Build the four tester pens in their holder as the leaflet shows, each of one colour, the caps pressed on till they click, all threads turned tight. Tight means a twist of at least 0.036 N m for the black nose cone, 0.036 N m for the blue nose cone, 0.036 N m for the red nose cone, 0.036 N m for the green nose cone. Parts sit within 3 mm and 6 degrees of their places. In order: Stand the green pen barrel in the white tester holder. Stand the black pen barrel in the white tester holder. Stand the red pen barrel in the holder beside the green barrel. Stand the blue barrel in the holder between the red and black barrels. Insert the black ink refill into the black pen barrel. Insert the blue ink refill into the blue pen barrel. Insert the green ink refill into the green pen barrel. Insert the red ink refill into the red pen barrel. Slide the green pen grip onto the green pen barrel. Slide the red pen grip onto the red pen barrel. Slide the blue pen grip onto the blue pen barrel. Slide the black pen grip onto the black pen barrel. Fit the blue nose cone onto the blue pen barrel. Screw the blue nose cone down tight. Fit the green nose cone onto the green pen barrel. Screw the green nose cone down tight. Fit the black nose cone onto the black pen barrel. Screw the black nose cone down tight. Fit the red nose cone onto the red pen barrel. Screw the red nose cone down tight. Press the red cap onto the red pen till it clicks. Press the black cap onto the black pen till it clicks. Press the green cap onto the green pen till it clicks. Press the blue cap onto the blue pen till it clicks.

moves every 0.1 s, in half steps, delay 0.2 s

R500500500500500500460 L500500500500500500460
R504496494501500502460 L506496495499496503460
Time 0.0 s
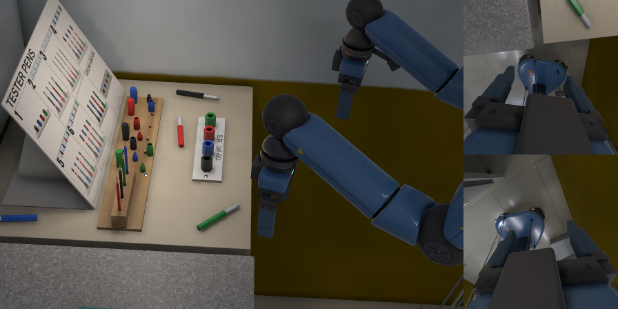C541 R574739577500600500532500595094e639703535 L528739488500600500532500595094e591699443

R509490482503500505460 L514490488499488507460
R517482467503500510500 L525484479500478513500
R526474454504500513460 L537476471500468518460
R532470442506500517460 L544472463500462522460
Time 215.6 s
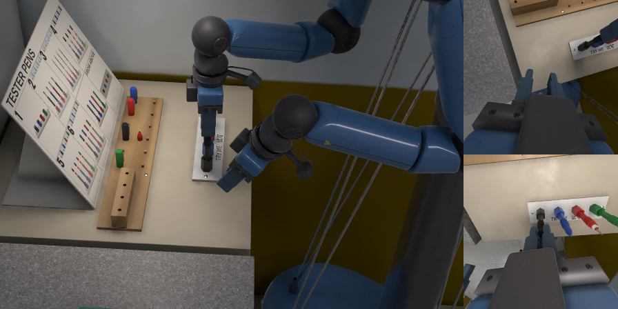C541 R497738547499600500513500599012e564697586 L507733505456587523546500589030e612692486

R500502500500608500500
R500500500500606500500
R500500500500606500500
R500502500500608500500
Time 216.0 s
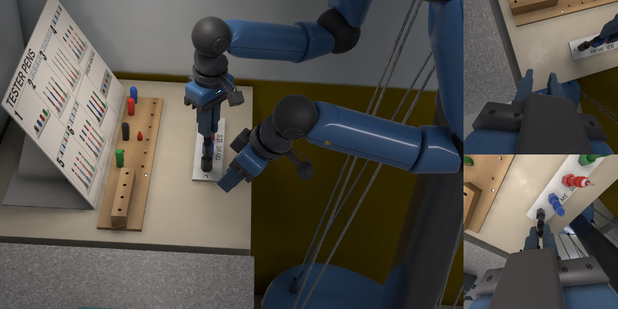C541 R497738547500600501582500558012e564697586 L507733505456587523546500589030e612692486

R500500500500608500500
R500500500500606500500
R500502500500606500500
R500502500500606500500
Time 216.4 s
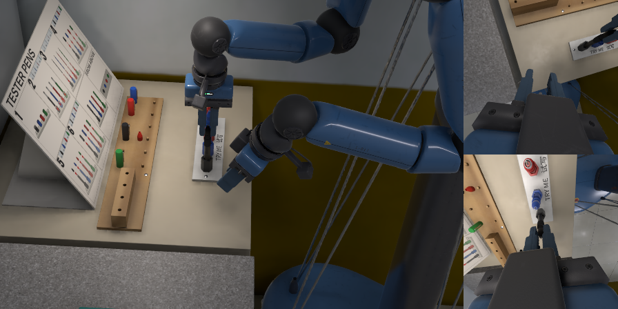C541 R497738547500600501598500479012e564697586 L507733505456587523546500589030e612692486

R500500500500582500500
R500500500500538500500
hold
hold
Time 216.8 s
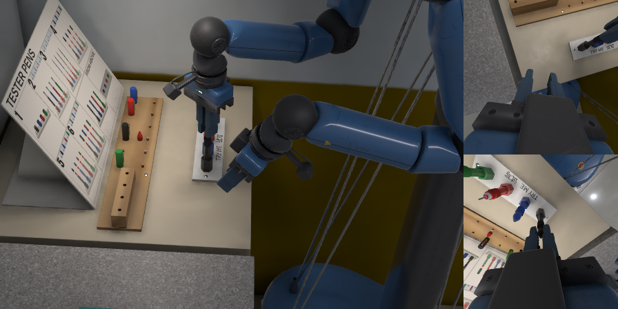C541 R497738547501600501570500429012e563697586 L507733505456587523546500589030e612692486

R500500500500500500507
hold
hold
hold
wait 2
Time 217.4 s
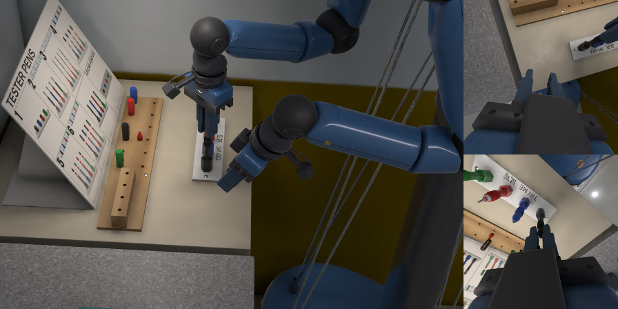C541 R497738547501600501570500428017e563697586 L507733505456587523546500589030e612692486

R500500500500492500500
R500500500500452500500
R500500500500410500500
R500500500500392500500
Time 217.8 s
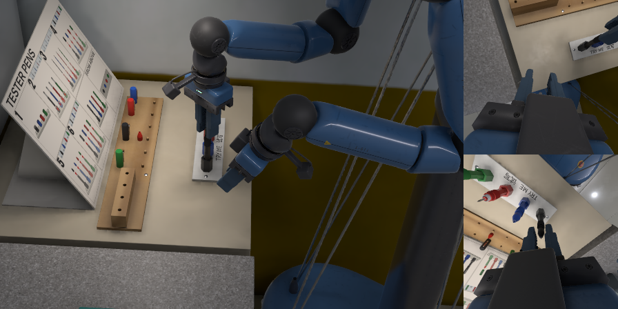C541 R497738547501600501575500434019e563697586 L507733505456587523546500589030e612692486

R501500502500390500500
R501498502500388500500
R500498500500388500500
R502500499499388498500
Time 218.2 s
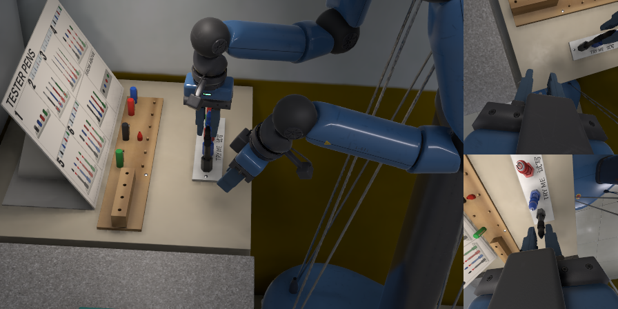C541 R497738547500600501599500510019e564697586 L507733505456587523546500589030e612692486

R502500499499388498500
R500500500500390500500
R500500500500390500500
R500500500500388500500
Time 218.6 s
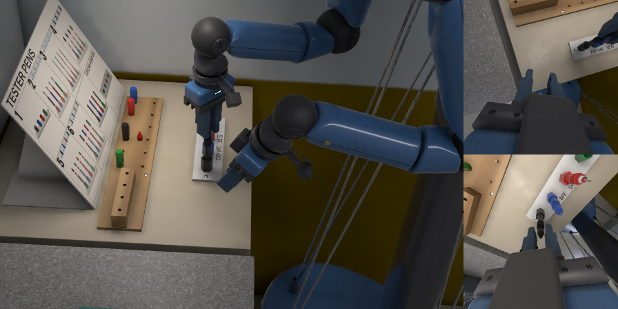C541 R497738547500600500565500576019e564697586 L507733505456587523546500589030e612692486

R500498500500388500500
R500498500500388500500
R500500500500388500500
R500500500500388500500
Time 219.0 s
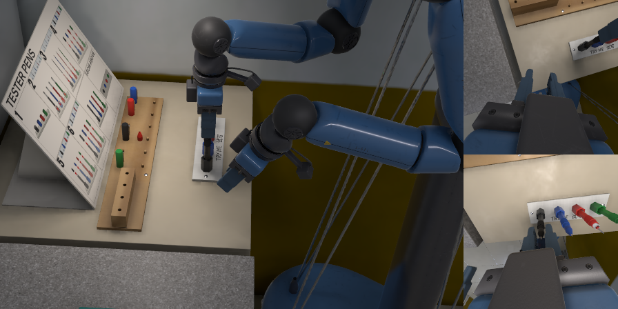C541 R497738547499600500485500599019e564697586 L507733505456587523546500589030e612692486

R501500502500388500500
R500500500500390500500
R500500500500390500500
R500500500500388500500
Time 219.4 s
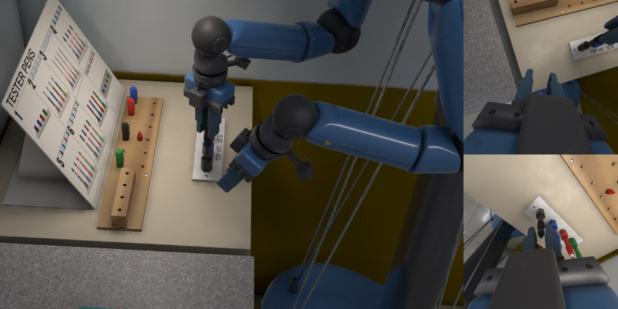C541 R497738547500600499410500543019e564697586 L507733505456587523546500589030e612692486

R500500500500388500500
R500498500500388500500
R500498500500388500500
R500500500500388500500
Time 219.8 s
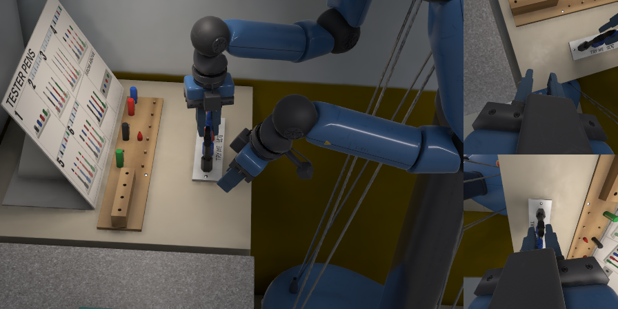C541 R497738547500600499405500470019e564697586 L507733505456587523546500589030e612692486

R500500500501390502500
R500500500500390500500
R502500499500396500500
R500498500500436500500
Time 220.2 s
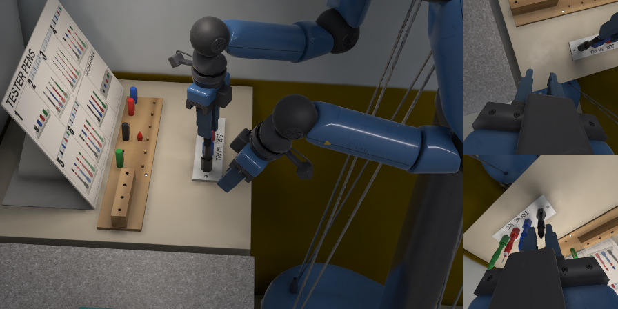C541 R497738547500600500471500404019e564697586 L507733505456587523546500589030e612692486

R500498500500480500500
hold
hold
R500500500500500500496
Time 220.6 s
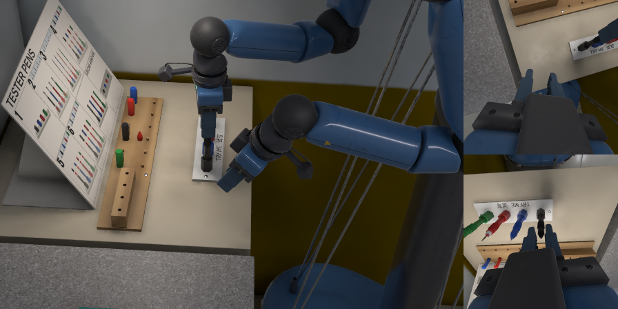C541 R497738547501600500510500400019e564697586 L507733505456587523546500589030e612692486

hold
hold
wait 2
R500500500500500500496
hold
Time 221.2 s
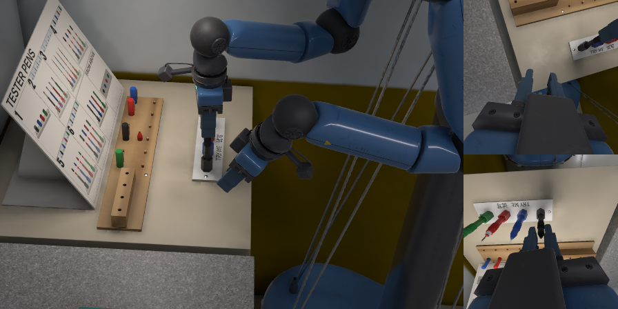C541 R497738547501600500510500401015e564697586 L507733505456587523546500589030e612692486

R500500500500500500497
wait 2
R501500502500526500500
R500500500500572500500
R500500500500604500500
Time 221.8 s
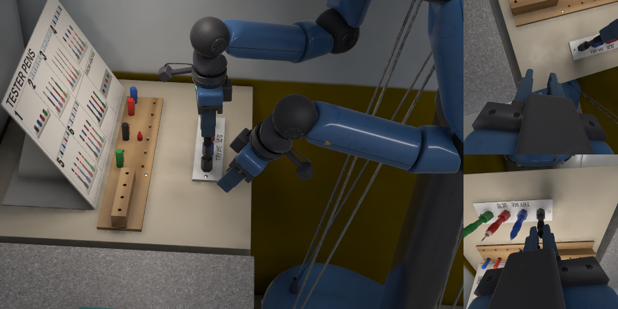C541 R497738547501600500507500400012e564697586 L507733505456587523546500589030e612692486

R500500500500612500500
R500500500500612500500
R500500500500612500500
R500500500501614502500
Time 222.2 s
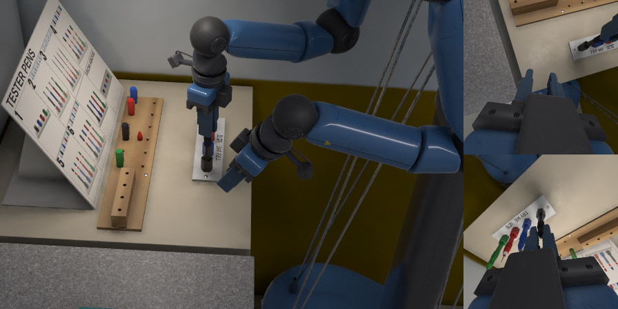C541 R497738547501600500435500424012e564697586 L507733505456587523546500589030e612692486

R500500500500614500500
R500500500500612500500
R500500500500612500500
R500500500500614500500
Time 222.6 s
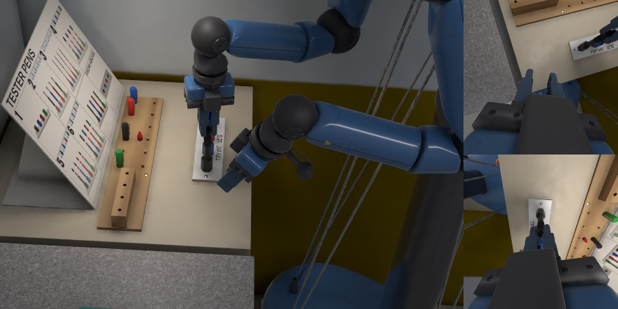C541 R497738547500600499400500501012e564697586 L507733505456587523546500589030e612692486

R500500500500614500500
R500500500500612500500
R500500500500612500500
R500500500500612500500
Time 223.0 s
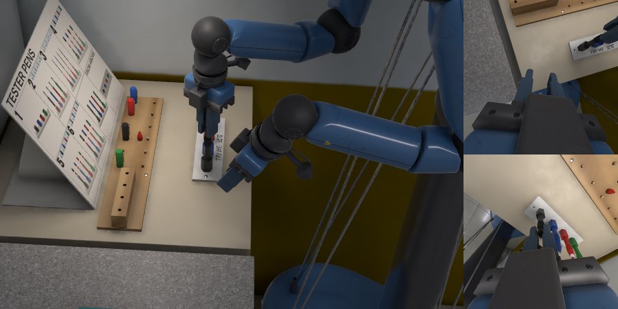C541 R497738547500600500437500577012e564697586 L507733505456587523546500589030e612692486

R500500500500612500500
R500500500500614500500
R500500500500614500500
R501500502500612500500
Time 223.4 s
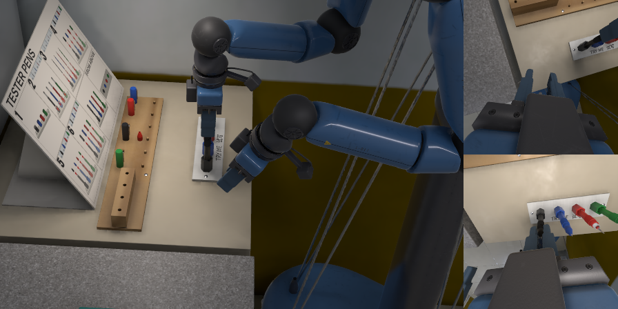C541 R497738547500600500518500598012e564697586 L507733505456587523546500589030e612692486

R501500502500612500500
R500500500500614500500
R500500500500614500500
R500500500500588500500
